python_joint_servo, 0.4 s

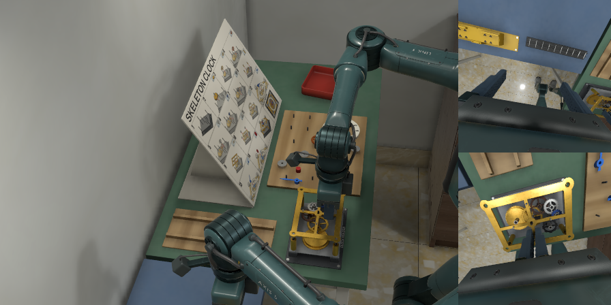R joints 92 22 -96 108 -90 85 -94, 385 -29 84, 0 -1 -100, 1 -100 1, 5. L joints 97 51 -88 85 94 -97 34, 515 307 172, 0 0 -100, 0 -100 0, 110. Torso joints 340. Base. Camera 323 913 1139, 21 -70 -68, -97 -22 -7
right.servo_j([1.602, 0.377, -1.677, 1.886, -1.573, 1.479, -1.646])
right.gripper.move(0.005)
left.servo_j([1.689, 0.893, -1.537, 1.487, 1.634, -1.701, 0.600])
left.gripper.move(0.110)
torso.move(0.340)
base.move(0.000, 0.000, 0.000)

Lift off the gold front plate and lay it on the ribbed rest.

right.servo_j([1.647, 0.316, -1.620, 1.668, -1.504, 1.545, -1.804])
right.gripper.move(0.000)
left.servo_j([1.688, 0.893, -1.537, 1.486, 1.634, -1.701, 0.599])
